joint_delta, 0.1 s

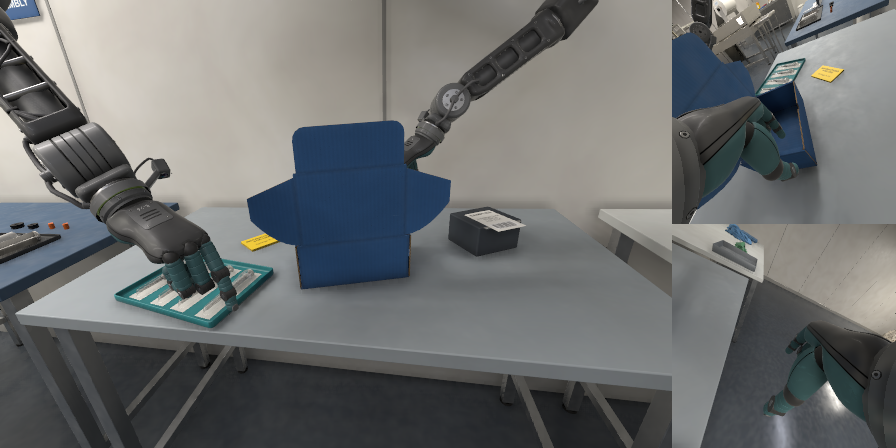R joints -5 64 -54 104 61 -4 -19, 297 -242 139, 3 17 -99, 71 69 14, 59, tips 15 -3 125, 15 97 125, 6 43 74, -10 40 66. L joints 15 64 -108 121 -20 -19 35, 13 148 147, -10 -2 -99, -15 99 -1, 29, tips 15 -16 124, 15 -77 125, 6 -43 74, -10 -40 66. Torso joints 653. Base. Camera 672 -141 366, -91 19 -37, 23 97 -6

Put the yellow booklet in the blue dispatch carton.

R608538341503560550482501t500500500i500500500m500500500r500500500 L505508492508488490550499t500500500i500500500m500500500r500500499 B500500500
